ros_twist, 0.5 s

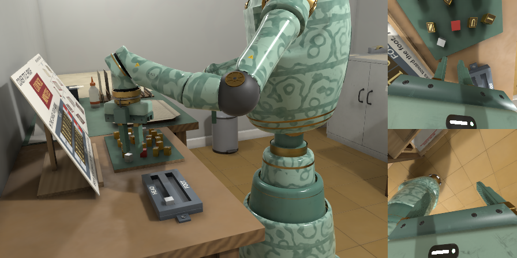R 250 -442 745, 0 1 -100, -1 -100 -1, 110. L 468 325 882, -1 0 -100, -96 29 1, 26. Base. Camera 270 1151 1181, 5 -95 -29, -100 -3 -5

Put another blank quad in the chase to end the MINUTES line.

right_twist: {linear: {x: 0.000, y: 0.000, z: 0.000}, angular: {x: 0.00, y: 0.00, z: 0.00}}
right_gripper: {position: 0.110}
left_twist: {linear: {x: 0.041, y: -0.074, z: -0.013}, angular: {x: -0.01, y: 0.01, z: -0.26}}
left_gripper: {position: 0.026}
cmd_vel: {linear: {x: 0.000, y: 0.000}, angular: {z: 0.000}}
